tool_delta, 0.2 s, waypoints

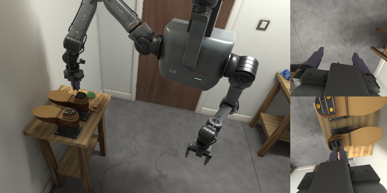R -335 763 919, 0 100 0, -98 0 18, 10. L 364 936 601, 0 100 0, -92 0 39, 94. Base. Camera 1014, 6 65 76, 100 -9 0

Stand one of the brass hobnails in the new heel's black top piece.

R502500500500500500490 L500500500 B500500500
